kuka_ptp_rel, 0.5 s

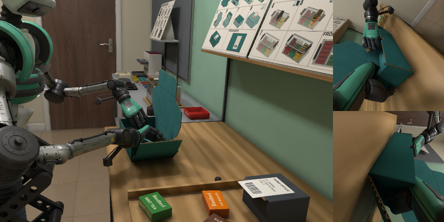R joints 28 54 -49 113 36 -15 -51, 529 -109 34, 85 5 -53, 1 99 10, 0, tips 12 41 123, 20 52 125, 4 53 125, -12 55 122, -29 49 109. L joints 21 39 -26 116 56 -61 -54, 482 117 32, 41 2 -91, -16 99 -5, 6, tips 16 -38 124, 21 -57 126, 4 -61 125, -12 -63 122, -29 -63 110. Torso joints 216. Base. Camera 313 -1041 459, 24 93 -28, 97 -24 3

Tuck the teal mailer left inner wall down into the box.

R: PTP_REL {A1 -0.07, A2 -0.07, A3 -0.02, A4 -0.10, A5 -0.02, A6 0.06, A7 -0.06}
L: PTP_REL {A1 -10.49, A2 2.89, A3 3.66, A4 2.34, A5 3.74, A6 19.16, A7 -16.69}
L: GRIP(0.0)
L: SET_little({little_x -0.5, little_y -1.5, little_z 0.1})
